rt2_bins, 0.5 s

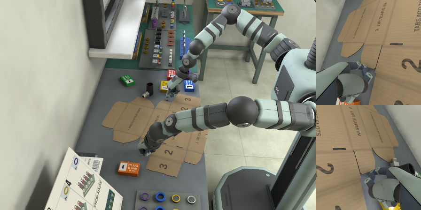R 526 -226 21, -25 -6 -97, 94 23 -26, 0, tips 27 65 79, 24 92 102, 5 34 54, -8 32 50. L 625 179 21, -20 17 -97, -72 65 26, 0, tips 27 -66 79, 23 -92 102, 4 -34 54, -8 -32 50. Base. Camera 585 909 936, 2 -76 -66, -100 -6 3

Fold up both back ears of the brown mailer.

0 152 140 128 128 129 153 255 128 128 128 129 129 127 128 128 128 128 128 128 113 140 128 129 128 154 255 128 128 128 128 128 128 128 128 128 128 128 128 128 128 128
